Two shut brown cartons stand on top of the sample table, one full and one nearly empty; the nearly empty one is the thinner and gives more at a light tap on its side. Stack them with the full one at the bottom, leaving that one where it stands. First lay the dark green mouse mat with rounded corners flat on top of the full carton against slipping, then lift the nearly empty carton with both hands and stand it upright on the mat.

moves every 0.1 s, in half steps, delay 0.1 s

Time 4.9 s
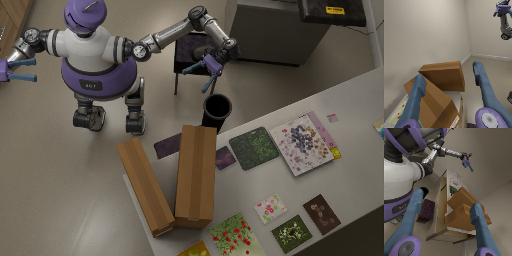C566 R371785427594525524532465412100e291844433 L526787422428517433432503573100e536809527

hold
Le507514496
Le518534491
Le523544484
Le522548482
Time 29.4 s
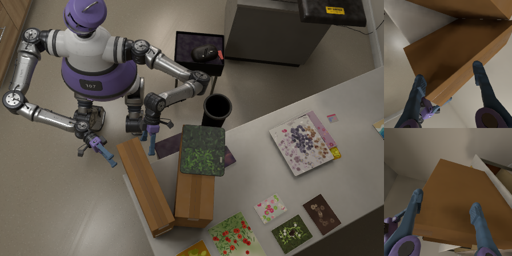C566 R445860357572500431500600500100e331848421 L482843369487578439537447424100e538838454

R522502491 L500548500
R515500495 L500546500
R508498498 L500544500
L500536500e506502513
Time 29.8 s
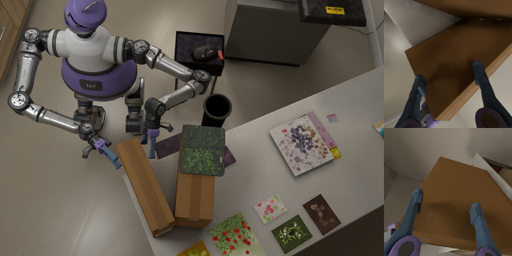C566 R449860356572500431500600500100e335848421 L482854369487578439537447424100e540841457

R500500500 L500526500
L500512500
hold
hold
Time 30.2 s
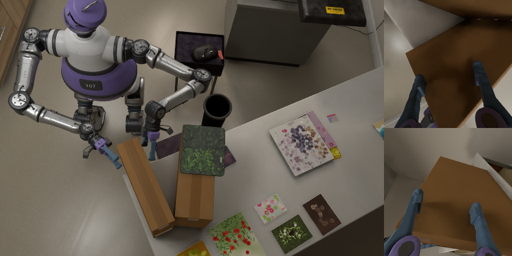C566 R449860356572500431500600500100e335848421 L482859369487578439537447424100e540841459

hold
R503500501 L497498499
R508498503 L492500497
R511498504 L487502496
R512498505 L487502496
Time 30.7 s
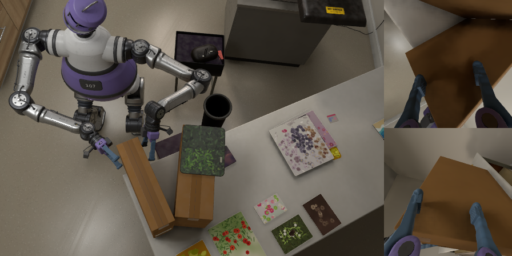C566 R451860356572500431500600500100e336848421 L480859369487578439537447424100e540841457

R512500505 L487502496
R516498505 L480502492
R522498509 L475504490
R527498513 L472504489
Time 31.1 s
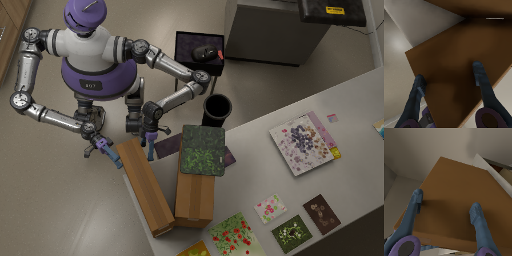C566 R451859355571500430500600500100e336848421 L479859368488578439538447424100e539841456

R531496518 L469504491
R535496521 L466504490
R538496523 L462504490
R540494527 L460504491
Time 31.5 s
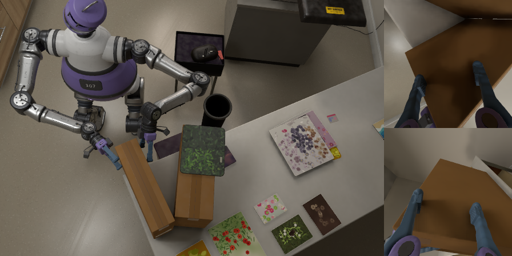C566 R450859354570500428500600500100e337848421 L478859368489579439539447425100e538841454

R542492530 L459502494496508502500
R540488536497490499500 L456498497
R538480539495488498500 L453492501494510501500
R538470544492488497500 L451482504490510498500
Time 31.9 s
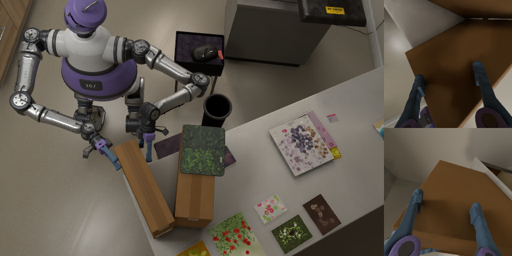C566 R449859354569500427500600500100e335848421 L477859368490579439540447425100e537841453

R539456543491490496500 L453466504
R542448539 L455456500
R543448537492488497500 L458458496491510500500
R544456534 L460466495
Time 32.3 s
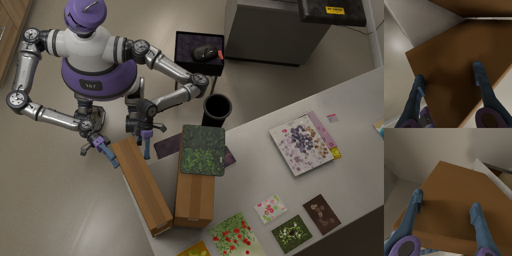C566 R447855355568499427501600499100e333845420 L475854369491578439540446426100e536840452

R546466533 L462476495
hold
hold
hold
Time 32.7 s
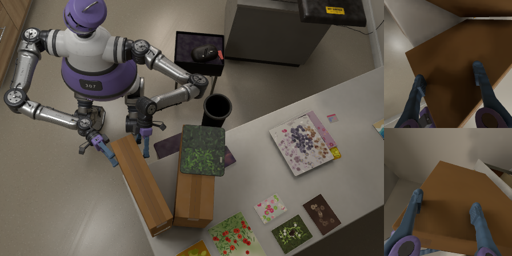C566 R447850355569499427501600499100e333842420 L475849369491578438540446426100e536839450

R546482535 L462492496
R546472535e527502500 L462484496e494492487
R546460535e527488500 L463470494e494480487
R547448537e527474500 L464458495e493466490
R547440537e527466500 L462450496e493456490
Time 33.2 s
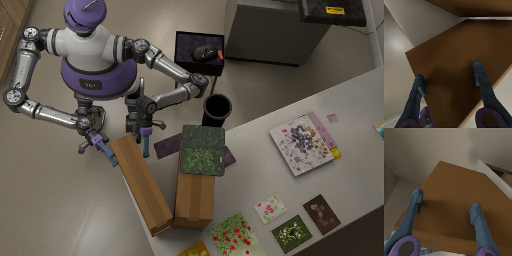C566 R446847355569499427501600499100e333839420 L475847369491578438540446426100e535836450

R546430535e524460499 L462440496e493452486
R546432535e527462500 L462442496e490460485
R546438535e527466500 L464448495e491464487
R548442534e527470500 L463452494e493460490
